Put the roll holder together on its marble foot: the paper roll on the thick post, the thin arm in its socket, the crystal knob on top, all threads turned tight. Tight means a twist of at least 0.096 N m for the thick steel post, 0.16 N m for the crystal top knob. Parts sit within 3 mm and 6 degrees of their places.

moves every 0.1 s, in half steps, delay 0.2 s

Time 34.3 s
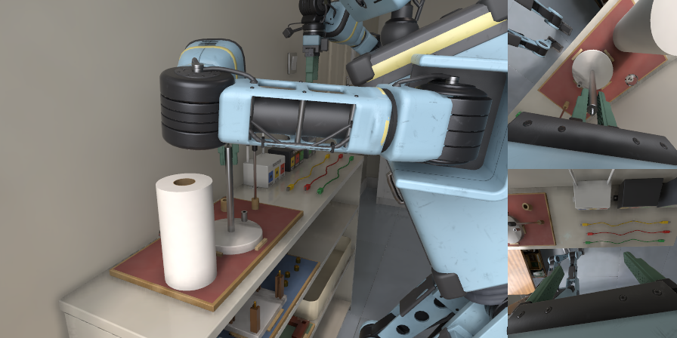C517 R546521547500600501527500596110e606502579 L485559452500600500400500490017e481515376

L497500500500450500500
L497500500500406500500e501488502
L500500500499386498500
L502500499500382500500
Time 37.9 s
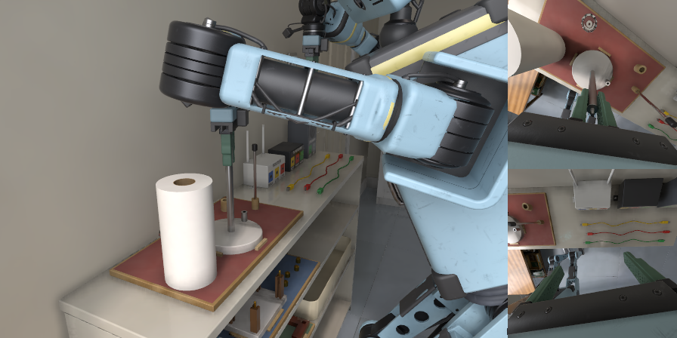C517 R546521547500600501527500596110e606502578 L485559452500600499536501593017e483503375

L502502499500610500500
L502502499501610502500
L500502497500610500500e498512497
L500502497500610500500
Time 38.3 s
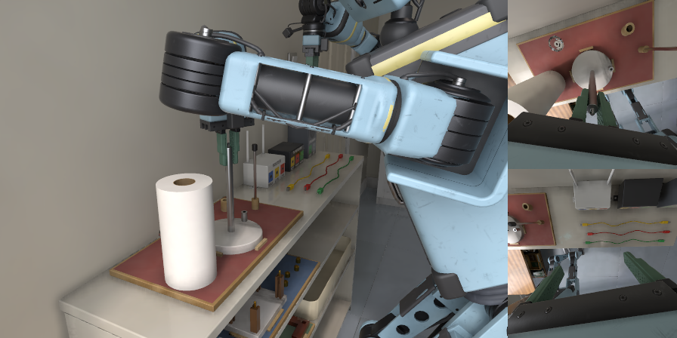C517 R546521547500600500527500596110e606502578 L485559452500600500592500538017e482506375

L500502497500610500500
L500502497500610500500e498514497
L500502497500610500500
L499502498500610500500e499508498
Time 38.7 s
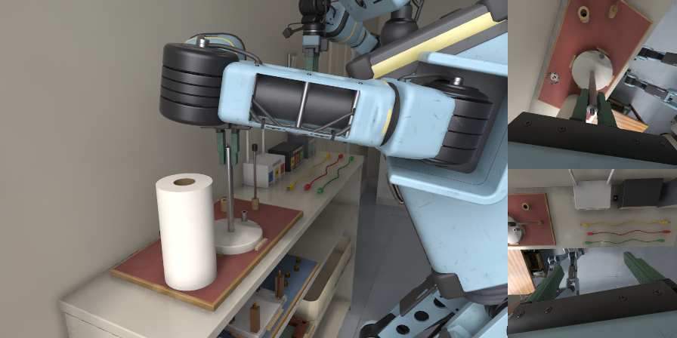C517 R546521547500600500527500596110e606502579 L485559452500600500591500458017e482509375

L499502498500610500500
L499500498501608502500
L499500498502596499500
L499502498502578499500e499506496
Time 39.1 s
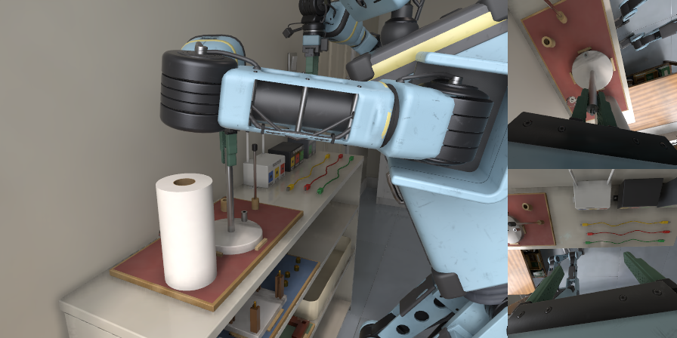C517 R546521547500600500527500596110e606502579 L485559452500600500531500405017e482511375

L499502498501564502500
L499502498500552500500
L497502500500542500500
L499500498500538500500
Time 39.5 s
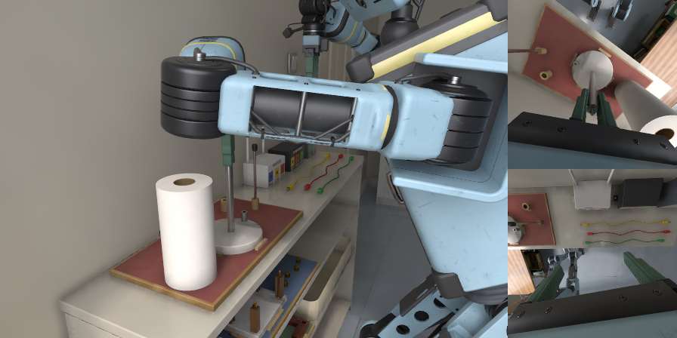C517 R546521547500600500527500596110e606502579 L485559452501600500476500403017e481512376

L499500498502536499500
L497500500502532499500
L497500500500524500500
L499502498501516502500
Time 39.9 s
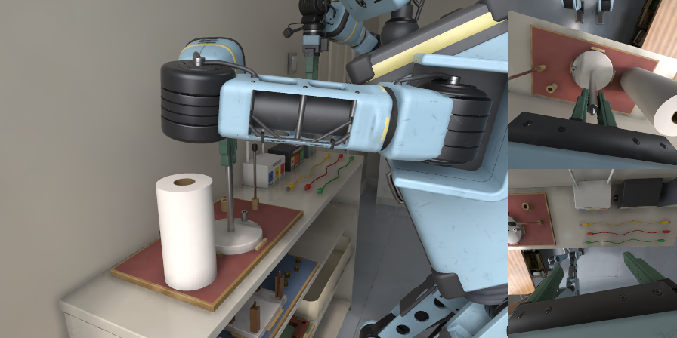C517 R546521547500600500527500596110e606502578 L485559452501600500450500414017e481513376

L499500498501512502500e500494497
L499500498502512499500
L499500498502512499500
L500500500500496500500
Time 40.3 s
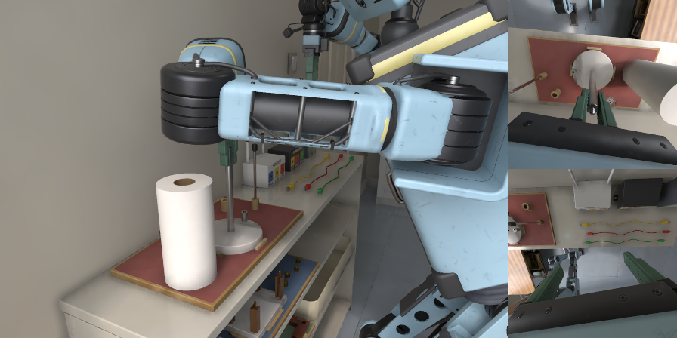C517 R546521547500600500527500596110e606502579 L485559452500600500440500420017e481513376

hold
L499500498500494500500
hold
hold
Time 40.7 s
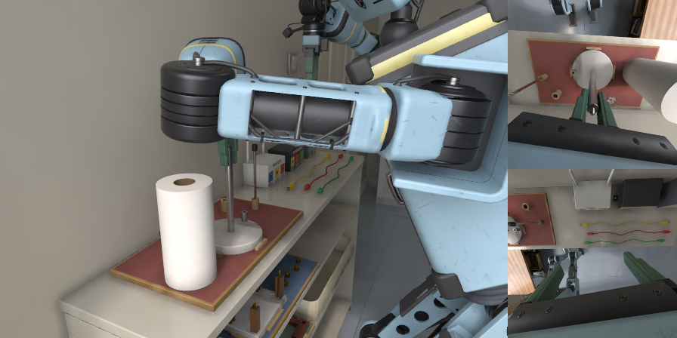C517 R546521547500600501527500596110e606502578 L485559452500600500439500421017e481513376

L500500500500506500500
L500500500500512500500
L500500500500510500500
hold
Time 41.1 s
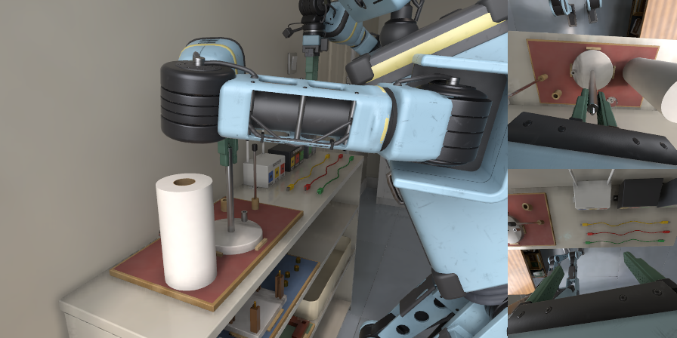C517 R546521547500600501527500596110e606502579 L485559452500600499437500423017e481513376

hold
L499500498500502500514
hold
L500500500
hold
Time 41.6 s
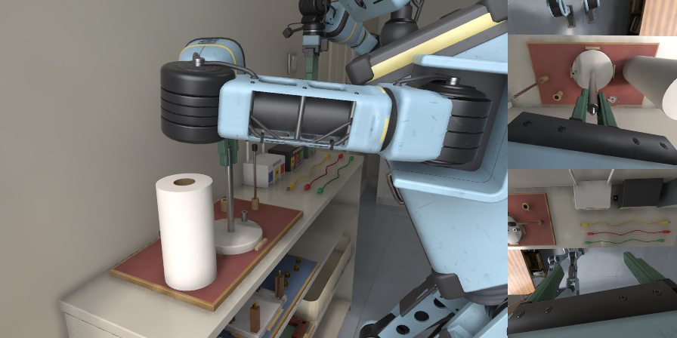C517 R546521547500600501527500596110e606502578 L485559452500600499435500424029e481513376

hold
hold
L500470500500500500540
L502438499500498500540
L502420499501482502540
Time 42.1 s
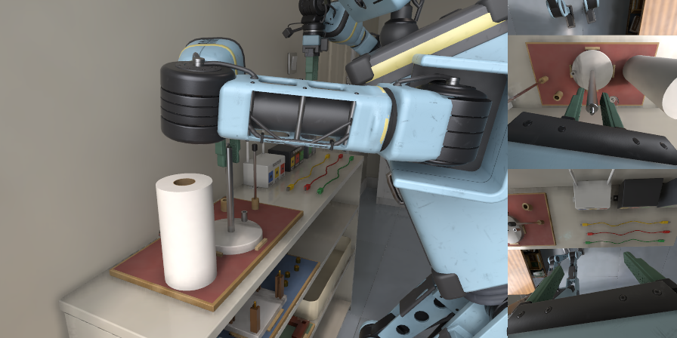C517 R546521546500600501527500596110e606502578 L485557452500600499435500424033e481512376

L502422499500460500540
L498424497499430498540e510448503
L495430494500404500539e520426493
L493432488500394500500e524422485
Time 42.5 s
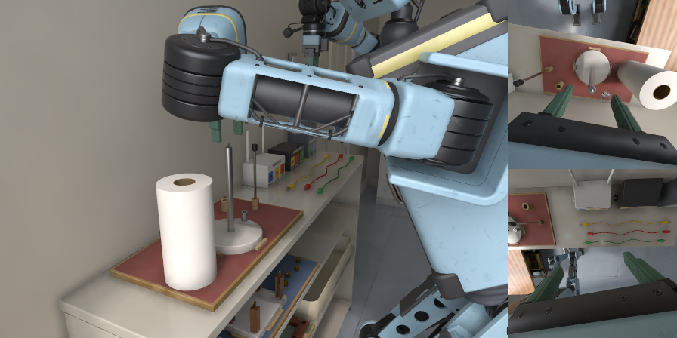C517 R546521547500600501527500596110e606502578 L485540451500600500460500408071e483503377

L493436480500392500500e524436482
L488436474500394500500e522448479
L485450466499396498500e520460473
L480458460500400500500e519464466
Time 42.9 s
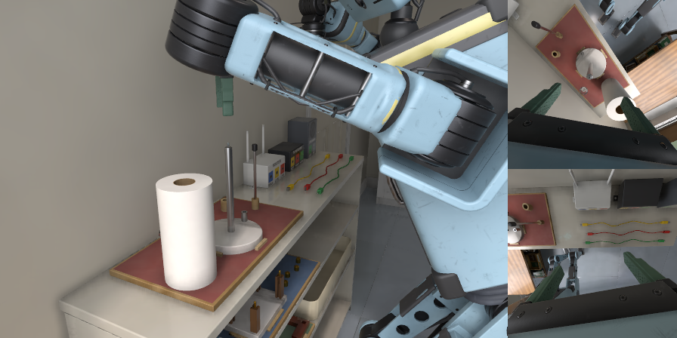C517 R546521547500600501527500596110e606502578 L483526448500600500538500407110e488488373

L477470452500404500500e517474460
L474480445500402500500e515482454
L471492442500396500500e514490449
L470502440500392500500e516492448
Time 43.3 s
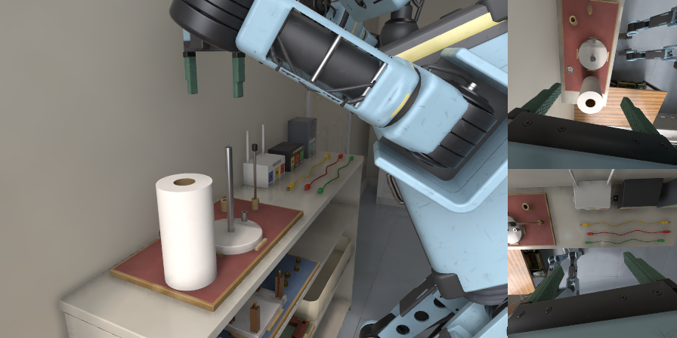C517 R546521547500600500527500596110e606502578 L478518437500600500591500458110e492482364

L472512439499392498500
L472522443500394500500
L473534448500394500500
L479544456500394500500
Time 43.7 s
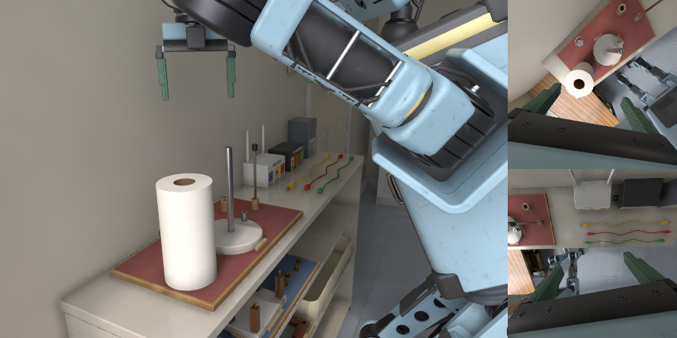C517 R546521547500600500527500596110e606502579 L472521424500600500593500537110e495482353

L484552465500396500500
L485560474500394500500e506508475
L489564478499392498500e506506481
L494566485500392500500e502508486
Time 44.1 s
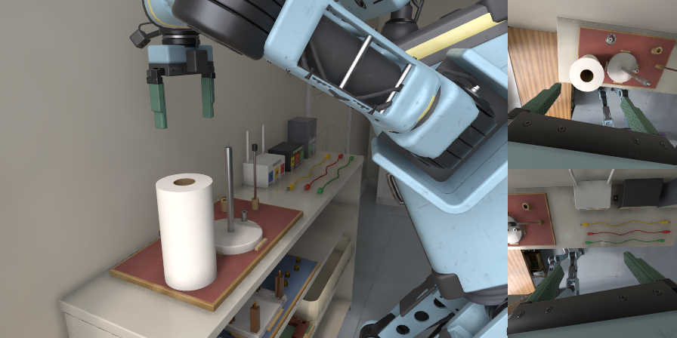C517 R546521546500600500527500596110e606502579 L468532416500600500538500592110e497485345

L496568491500396500500e498510491
L498560497500416500500e496510495
L500552500500440500500e496510498
L500528500500470500500
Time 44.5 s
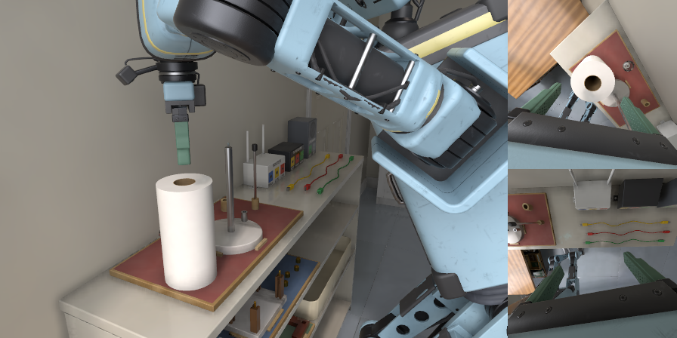C517 R546521546500600501527500596110e606502578 L467546414500600499466501594110e497487343

hold
hold
hold
L497524500
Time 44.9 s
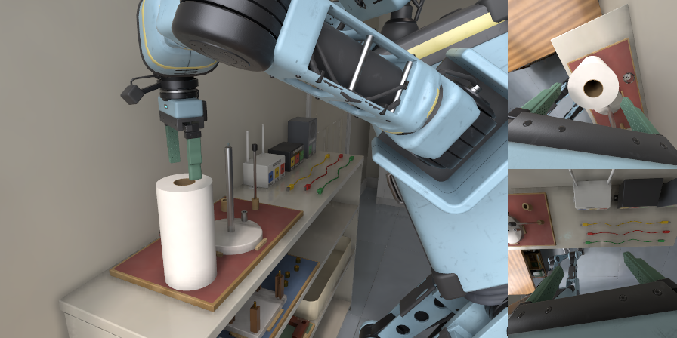C517 R546521546500600501527500596110e606502579 L467550413500600499453501588110e496488343

L496548501
L496562501
L498564501e490520503
L500562500
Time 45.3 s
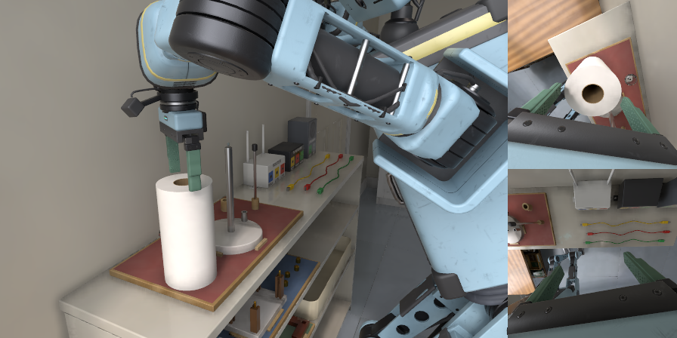C517 R546521546500600501527500596110e606502579 L466558414500600499454501589110e494491343

L500552500
L500530500
hold
hold
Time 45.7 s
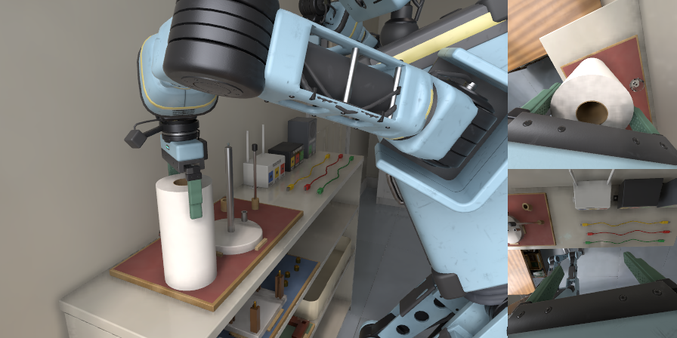C517 R546521546500600501527500596110e606502579 L466569414500600499454501589110e492495344

hold
L500500500502500499481
hold
hold
hold
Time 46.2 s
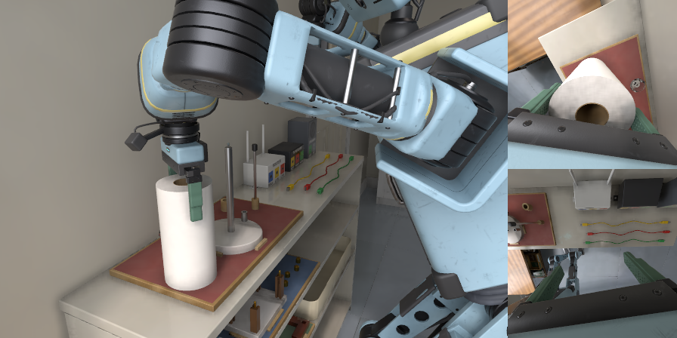C517 R546521547500600501527500596110e606502579 L466569414501600500454500589103e492496343

hold
hold
hold
L500468500501500502494
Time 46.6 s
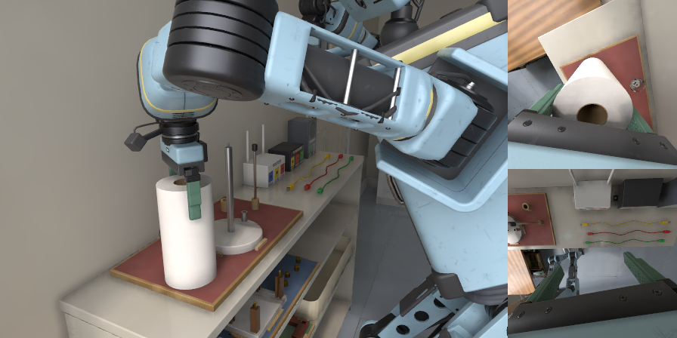C517 R546521547500600501527500596110e606502578 L466569414501600500454500589096e492496344

L500432500
L502404503e517460500
L504394505e519452506
L504388509e518452511
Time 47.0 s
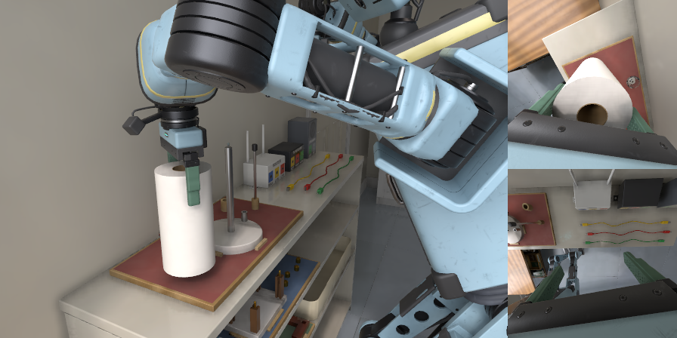C517 R546521546500600501527500596110e606502579 L467557414500600500454500589096e495491343

L505390514e511468514
L508392517498500501500e504476519
L511394522e506470528
L516400531e510458537
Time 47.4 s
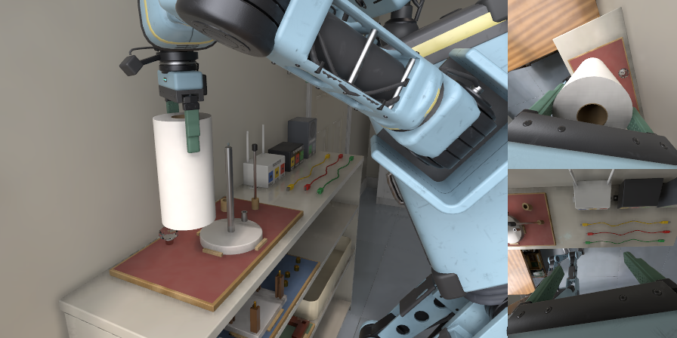C517 R546521546500600501527499596110e606502579 L468533416500600500454500589096e497483345

L520408540e511456544
L524420549e510458550
L528434557e509464556
L533452568e508468564
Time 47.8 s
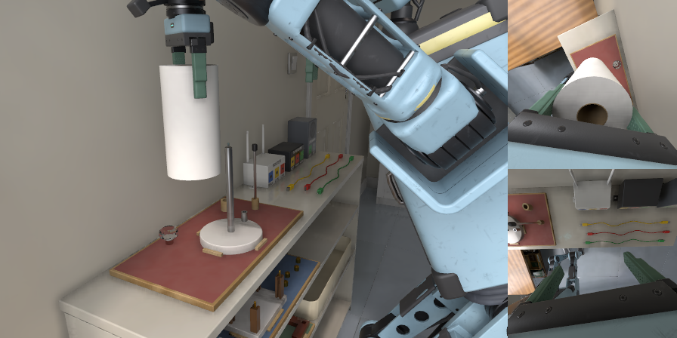C517 R546520546500600501527499596110e606502578 L472512425500600500454500589096e500474355

L539464578e507472570
L542478586e508476574
L542488586e510482573
L532506566e505492556
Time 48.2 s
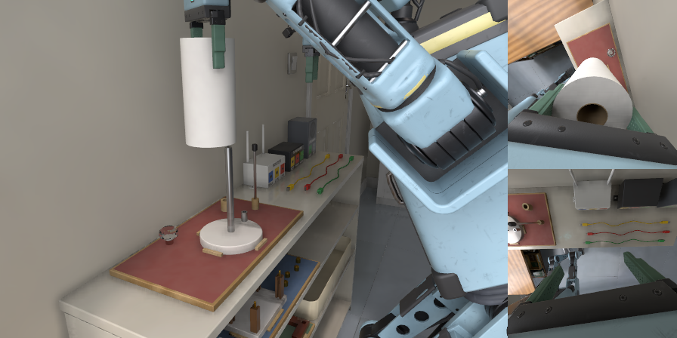C517 R546521547500600501527499596110e606502578 L480504441500600500454500589096e501468370

L518518541e500500530
L509516518
hold
hold
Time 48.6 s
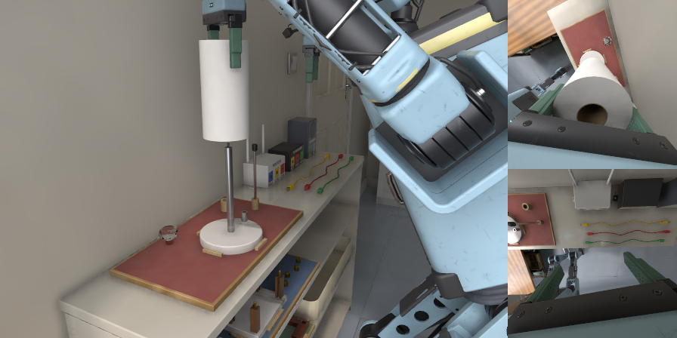C517 R546521547500600501527500596110e606502578 L485506452500600500454500589096e502467378

hold
L500534500
L499572498e472534489
L497592500e462550486
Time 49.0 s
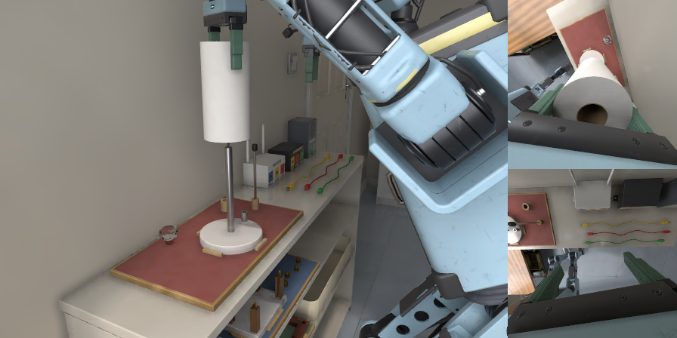C517 R546521547500600501527500596110e606502578 L485509452499600500454499589096e501468378

L497594500e467546490
L500598500e474538492
L503598500e476536495
L503598500e477538500
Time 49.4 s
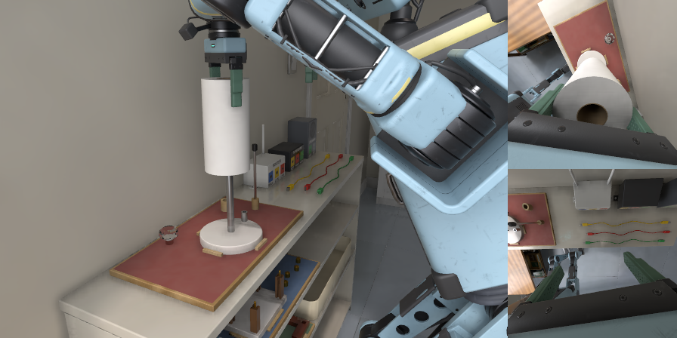C517 R546521547500600501527500596110e606502578 L484530452499600500454500589096e494477375

L500594500e480538503
L500582500e482534503
L500566500e486528505
L500536500e494514502
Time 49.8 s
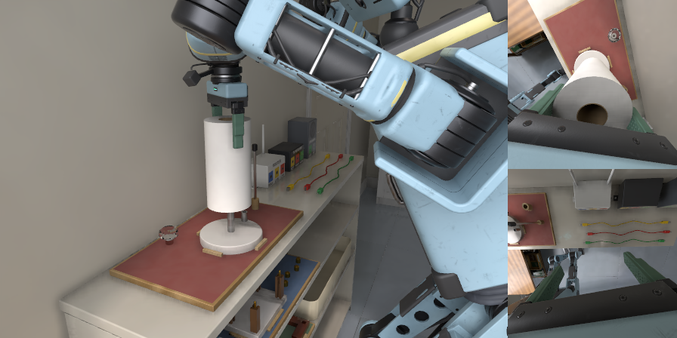C517 R546521547500600500527500596110e606502579 L485551452499600500454500589096e489485376

L500512500e498504501
Le500498497
hold
L502502499
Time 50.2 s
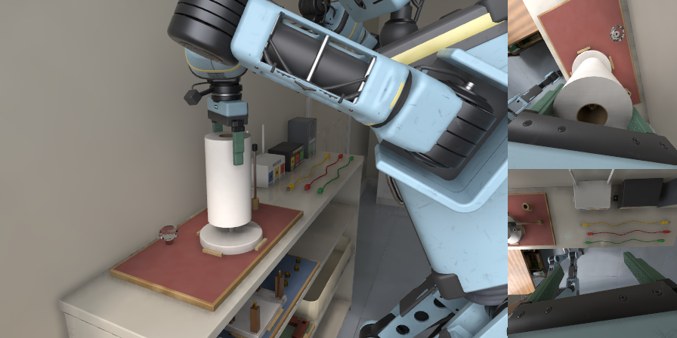C517 R546520546500600501527500596110e606502578 L484555452499600500454500589096e488487376

L502516499
L502532499
L500538500
L500534500
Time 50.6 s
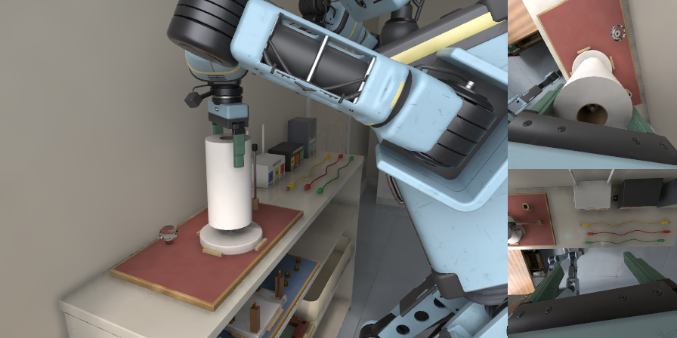C517 R546521547500600501527500596110e606502578 L485559452499600500454500589096e488489376

L500522500
hold
hold
L503502500502500499514
